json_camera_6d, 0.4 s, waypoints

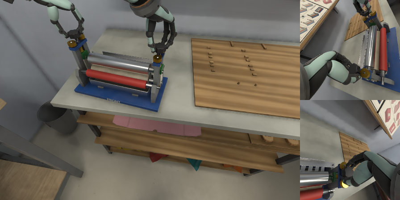R 25 -152 384, -3 63 78, 82 -43 38, 29, tips 7 18 104, 19 58 105, 4 62 105. L -244 -214 432, -3 61 80, -84 42 -35, 29, tips 18 -20 104, 15 -64 106, 3 -58 104. Base. Head 0 34. Camera 400, 0 -62 -78
{"right": {"position": [0.025, -0.152, 0.384], "rotation": [-0.577, -0.646, 0.500, 0.816, -0.434, 0.382], "gripper": 0.029, "thumb": [0.007, 0.018, 0.104], "index": [0.019, 0.058, 0.105], "middle": [0.004, 0.062, 0.105]}, "left": {"position": [-0.244, -0.214, 0.432], "rotation": [0.548, 0.676, -0.494, -0.836, 0.421, -0.352], "gripper": 0.029, "thumb": [0.018, -0.020, 0.104], "index": [0.015, -0.064, 0.106], "middle": [0.003, -0.058, 0.104]}, "base": [0.000, 0.000, 0.000], "head": [0.000, 0.601]}

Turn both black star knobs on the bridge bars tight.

{"right": {"position": [0.025, -0.152, 0.383], "rotation": [-0.575, -0.647, 0.501, 0.818, -0.432, 0.380], "gripper": 0.042, "thumb": [0.010, 0.011, 0.104], "index": [0.018, 0.067, 0.105], "middle": [0.004, 0.067, 0.105]}, "left": {"position": [-0.244, -0.212, 0.430], "rotation": [0.543, 0.678, -0.495, -0.839, 0.413, -0.354], "gripper": 0.041, "thumb": [0.015, -0.013, 0.104], "index": [0.017, -0.069, 0.105], "middle": [0.004, -0.067, 0.105]}, "base": [0.000, 0.000, 0.000], "head": [0.001, 0.601]}
